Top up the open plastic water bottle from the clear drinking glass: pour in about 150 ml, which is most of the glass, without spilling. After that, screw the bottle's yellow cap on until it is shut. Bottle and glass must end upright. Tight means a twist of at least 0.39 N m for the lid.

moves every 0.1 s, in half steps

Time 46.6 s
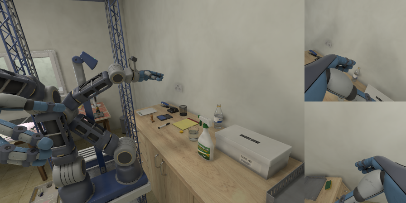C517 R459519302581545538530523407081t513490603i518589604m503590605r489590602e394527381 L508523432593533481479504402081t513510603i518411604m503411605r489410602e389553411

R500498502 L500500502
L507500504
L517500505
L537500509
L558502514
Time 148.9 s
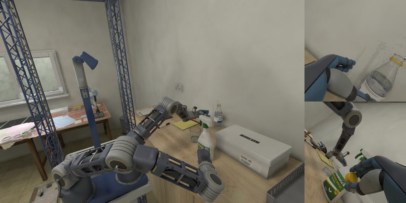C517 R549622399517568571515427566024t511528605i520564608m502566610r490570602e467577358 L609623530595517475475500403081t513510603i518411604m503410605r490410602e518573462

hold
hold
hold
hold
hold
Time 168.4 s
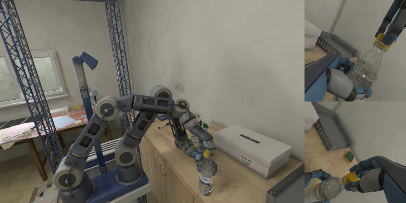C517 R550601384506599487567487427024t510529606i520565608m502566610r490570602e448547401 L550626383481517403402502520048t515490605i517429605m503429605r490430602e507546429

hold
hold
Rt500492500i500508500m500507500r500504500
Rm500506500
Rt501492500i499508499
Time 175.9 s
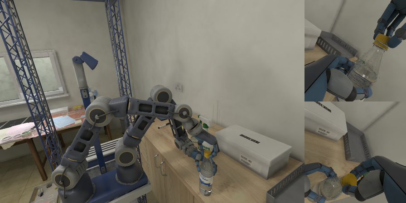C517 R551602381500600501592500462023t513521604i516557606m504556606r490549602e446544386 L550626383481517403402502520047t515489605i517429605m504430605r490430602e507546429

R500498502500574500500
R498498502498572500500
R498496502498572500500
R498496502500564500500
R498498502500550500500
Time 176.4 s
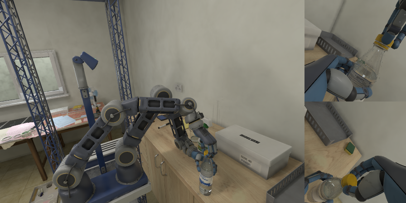C517 R552602381501600500549500413023t510521604i516557606m504556606r490549602e455553398 L550626383481517403402502520047t515489605i517429605m504430605r490430602e507545429

R498498502500530500500
R497496504500512500500
Rt512537483m499483493
hold
hold
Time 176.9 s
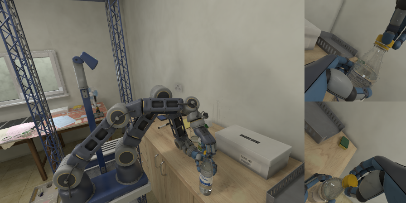C517 R552602381501600500537499407023t507521604i517556606m502556606r490549602e458556400 L550626383481517403402502520047t514490605i517429605m504430605r490430602e507546429

hold
Rt513537482m502485493
hold
hold
R496494501500484500500t509526491i500483494m502491496
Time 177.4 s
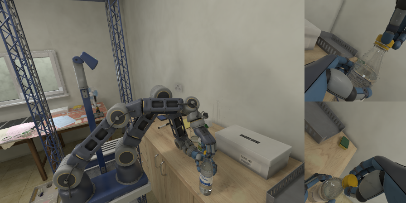C517 R552602381501600500538500407023t507521604i517556606m501556606r490549602e458556400 L550626383480517403402502520047t514489605i517429605m504430605r490430602e507546429

R496494501500466500500t502507499i500496499m500498499
R495494503500460500500t499499500i500501500m500502500r500502500
R495494503500458500500t497497499i500503500m499504500r500504500
R495496503500458500500t498494499i500506500m500506500r500509500
R495498503500460500500t501489499i500512499m501511499r500518500
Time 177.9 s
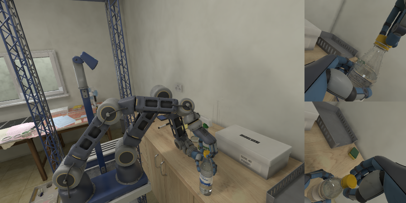C517 R551601381500600500569500427030t508517604i517560606m501560606r490552602e450548395 L550626383481517403402502520047t514490605i517429605m504430605r490430602e507545429

R498498502500460500500t503492500i501509499m502508499
R498498502500458500500t504496501i501504500m502505500
R495498503500458500500t503501501
R495498503500462500500
R496498501500476500500i500499500
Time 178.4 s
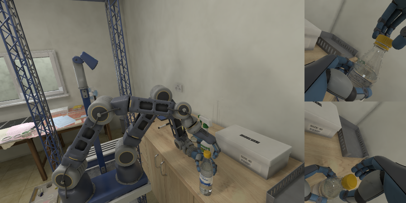C517 R551601382500600499591500458045t512511604i518568606m503568605r489568602e445544388 L550626383481517403402502520047t514490605i517429605m504430605r490430602e507546429

Rt501501500
hold
hold
hold
hold
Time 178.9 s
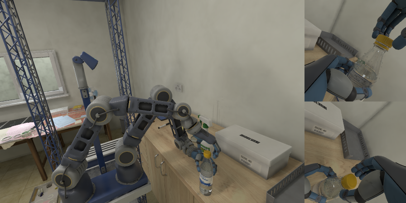C517 R551601382500600500592500462043t512511604i518567606m503568605r489568602e445544387 L550626383481517403402502520047t514490605i517429605m504430605r490430602e507546429

R498500502
hold
R498500502
hold
hold
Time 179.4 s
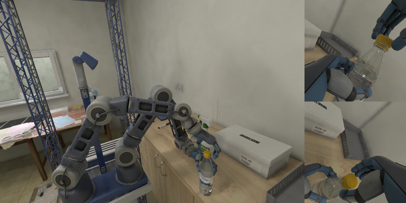C517 R551602382500600500592500462043t512511604i518567606m503568605r489568602e445544387 L550626383481517403402502520047t514490605i517429605m504430605r490430602e507546429

R498498502 Lt503459486
Rt500505500i500495500m500495500r500495500
R498498500
Ri500495500m500495500r500495500
R498498500t500504500i500494500m500495500r500495500
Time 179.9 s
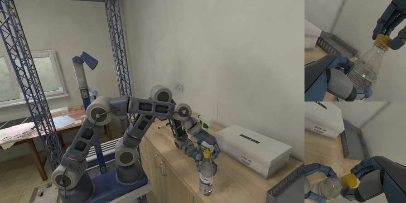C517 R551602381500600500592500462035t513515604i518563606m503563605r490564602e445544387 L550626383481517403402502520047t515490605i517429605m504430605r490430602e507546429

Rt500504500i500494500m500495500r500494500
Rt500504500i500494500m500494500r500494500
Rt500504500i500498500m500494500r500494500
Rt500499500m500494500r500494500
Rt500507499i500493498m500498499r500494500
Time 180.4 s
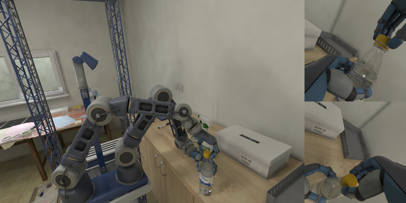C517 R551602381500600500592500462027t513518605i518558606m503557606r490555603e445544386 L550626383481517403402502520047t515490605i517429605m504430605r490430602e507546429

Rt502522493i499485495m501494497
R496498501t503530489i499482494m501493496
hold
Rt503528490i499481494m500491497r500499500
Rm500490496
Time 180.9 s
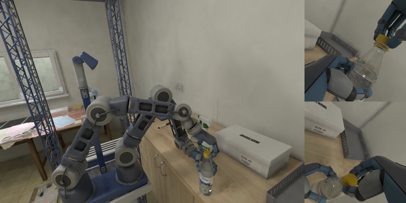C517 R551602381500600500592500462024t513521604i518557606m503557605r490551602e445544386 L550626383481517403402502520047t515490605i518429605m504430605r490430602e507546429

Rt503528489i499479493
R498496502t503529488
Rt504530488i500479492m501489496
Rt504531487i500478492
hold
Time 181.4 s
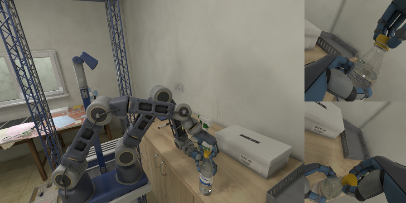C517 R551602381500600500592500462023t513521604i519557606m503557605r490550602e445544386 L550626383481517403402502520047t515490605i518429605m504430605r490430602e507546429

Rt504532487
R498496502500502500500t504535483i497476490m501487495
R498496502500520500500t504536483i496475490
R498496502500540500500
R497496504500548500500t506535483i490482492m501485494
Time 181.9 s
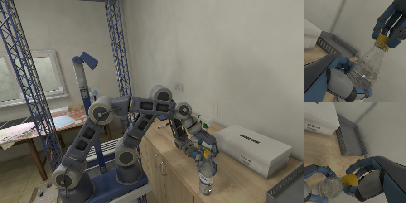C517 R551602381500600500585500448020t509522604i526551605m503558606r490550602e447545390 L550626383481517403402502520047t515490605i517429605m504430605r490430602e507545429

R498496502500546500500
R498496502500530500500t513535483m501482492
Ri492482491m500481492
Rt517534483r500499499
hold
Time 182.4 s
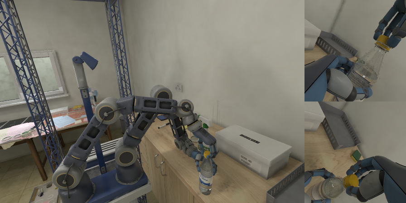C517 R551602381500600500572500430019t505523603i524550604m504560606r489551603e449547394 L550626383480517403402502520047t515490605i518430605m504430605r490430602e507546429

R498496502500504500500t518535482i492481490
R498496502500516500500
R498496500500524500500
R498496500500518500500t512534483i493481491r500498500
hold
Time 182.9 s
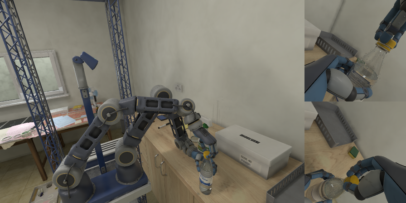C517 R551602381500600500563500423010t520530602i521546603m503559606r489552603e452549396 L550626383480517404402502520047t514490605i518430605m504430605r490430602e507546429

Rt502528486i495483492m501477491r502490496
R495496503t495517491m500489497r501494498
Ri499486494m500491498 Lt507457485i498522495m499512497
Rt493513493m500493498
Rt493514492i499485493m501491496r500499500 Lt509457485
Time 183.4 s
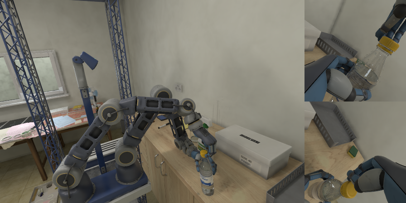C517 R551601381500600500562500422000t525546596i517541602m503545604r490544600e452550396 L550626383481517403402503520048t511491604i518432605m504431605r490430602e507545429

Ri499484492m501491496
R495492503t494515491m500491496
R495480503t494516490i499484492m500491496r500499500 Lt510457486
R495480503t493514492i499485493
Rt492507496i499488496m501494498r500501501
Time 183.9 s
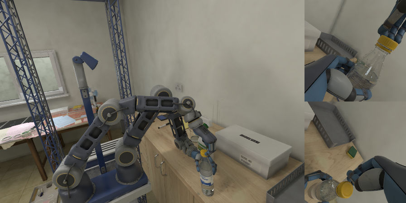C517 R551599381500600500562500422000t525547597i517541603m504541603r490543600e452550396 L550626383481517403402504520048t512492605i518432605m504431605r490430602e507546429

Rt491500499i499493498m500498499 L498500500
R498498502500500500500t490493502i499497500m500500501r500502501 L498496502500500500500t510457485
Rt490488504i499502501m500502501r499502501
Rt491490503
Rt492492502i500502500
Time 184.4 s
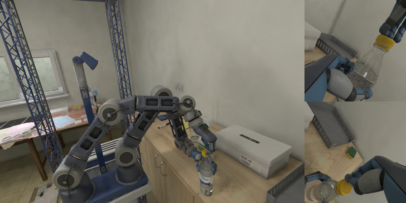C517 R552598381500600500562500422000t522537600i516542605m504545605r489545602e452550396 L550626383481517403402504520048t515491605i517431605m503431605r490431602e507546429

hold
Ri499501500
Rt498497500i500504501m500501500r500503501
Rt498489501i499513502m499510500r500510501
Rt498481501i500521503m499517500r500520501
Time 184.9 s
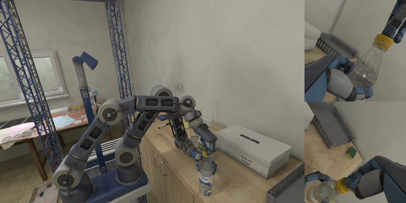C517 R552598381500600500562500422004t516529601i515545606m504548606r489548602e452550396 L550626383481517403402504520048t516491605i516431605m503431605r490431602e507546429

Rt499481501i499522502m500520500r501516500
Rt499486501i501521500 Lt504458486i500524495m501512498r500504500
Rt499493501i502518497r500507499
Rt499498501i502514494 Lt500459486i501525495r500504500
Ri503515493
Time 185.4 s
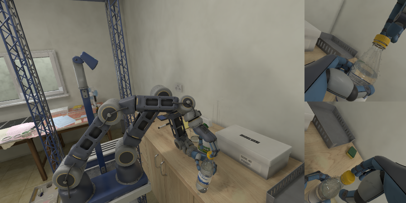C517 R551598381500600500562500422046t514510603i516570607m504567605r490567602e452550396 L550626383481517403402503520046t521489604i515429605m502431605r489433602e507546429

Ri503508496r500501500 Lt497460486i502526495
Rt499501501i501497501
Ri500491503
Rt499500501i499491502 Lt498459486
hold
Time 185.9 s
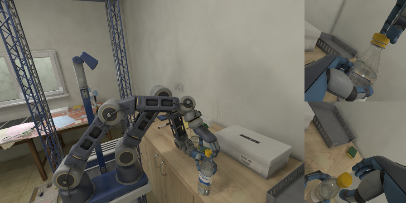C517 R551599381500600500562500422045t513511604i518570605m504568606r489568602e452550396 L550626383481517403402504520047t518489605i516429605m502431606r489432603e507546429

hold
R501494504500492500500 L500496502501500496500
R504494509500480500500 L502494502501500494500
R503496507500454500500 L504494503502500492500
R498498502500428500500 L504494503502500492500
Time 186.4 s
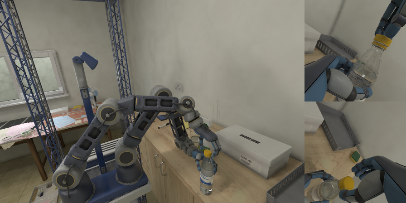C517 R553598382500600500576500434045t513511605i518568605m504568606r489568602e450548393 L551625383482519403402507520047t515490605i516430605m503430606r489431603e507546429

R496496501500418500500 L504494503502500492500
R498498502500420498500 L504494503501500494500
R498506502500446498500 L502496502501500496500t500459486
R496512501500476500500 L498496502
R497508504
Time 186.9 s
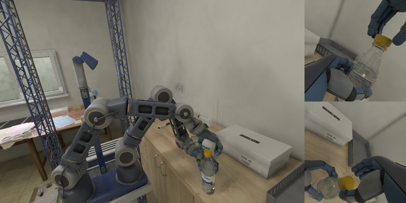C517 R552600382500600500599500485045t513511605i518568605m504568606r489568602e445544381 L552625383483521404403511520047t514490605i516430605m503430606r489431603e507546429

hold
hold
L500494502500500502500
L500494502499500506500
L500494502499500506500
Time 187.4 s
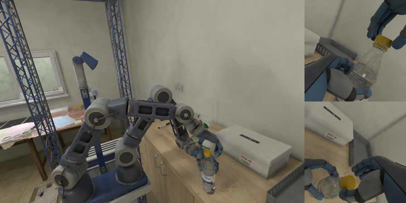C517 R553600382500600500599500485045t513511605i518568605m504568606r489568602e446545380 L553625383482520404402509520047t513490605i516430605m503430606r489431603e507545429

R496498501 L500492500499500506500
hold
hold
hold
Rt500504500i500495501m500495500r500495500
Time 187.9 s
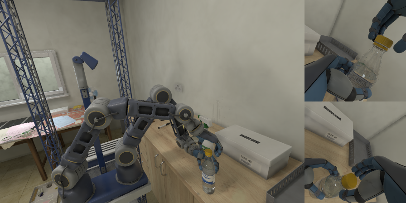C517 R552600382500600500599500485045t513511605i518568605m504568606r489568602e445544380 L553624383482519404402506520047t513490605i516430605m503430606r489431603e506545429

hold
Rt500504500i500495500m500495500r500495500
Rt500504500i500494500m500494500r500495500
Rt500504500i500493500m500494500r500495500
Rt500504500m500494500r500495500
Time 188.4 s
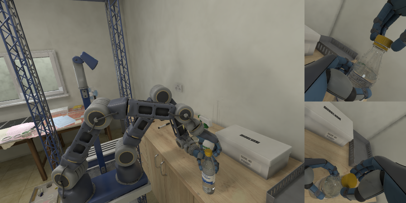C517 R552600382500600500599500485032t513516605i518560606m504560606r490561602e445544380 L553624383482519404402506520047t513490605i516430605m503430606r489431603e506545429

Rt500505500i500494500m500494500r500495500 Lt504459486i501525495r500505499
Rt499500500i500498500m500494500r500495500
R498498502t500501499i500497499m500499499r500493500
Rt501517496i499490497m500496498r500494500
Rt503532489i499482494m500493497
